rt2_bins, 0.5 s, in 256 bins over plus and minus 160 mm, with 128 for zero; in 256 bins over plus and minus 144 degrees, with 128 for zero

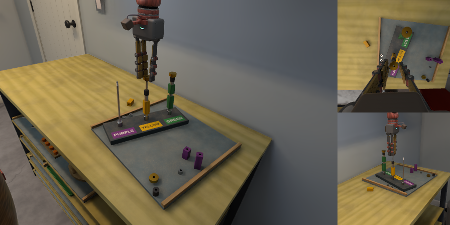R 641 -163 223, -1 0 -100, -14 -99 0, 33. Base. Camera 107 -547 496, 74 40 -54, 51 -85 8

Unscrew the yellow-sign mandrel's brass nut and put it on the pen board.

0 128 128 128 128 128 78 191 128 128 128
